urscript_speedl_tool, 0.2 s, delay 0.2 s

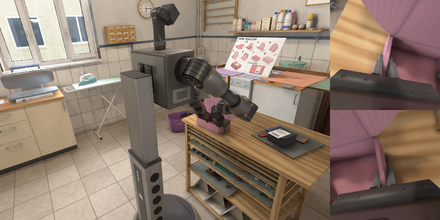R 411 735 1292, 43 84 33, 62 0 -79, 9. L 292 719 1462, 46 82 35, 63 -2 -78, 13. Base. Camera 1609, -2 40 92, 100 6 0

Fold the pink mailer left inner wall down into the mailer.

speedl(in_tool([0.000, 0.000, 0.000, 0.00, 0.00, 0.00]), a=5) # right
rq_move(255) # right
speedl(in_tool([0.006, 0.001, -0.008, 0.00, 0.00, 0.00]), a=5) # left
rq_move(234) # left
set_base([0.000, 0.000, 0.00])
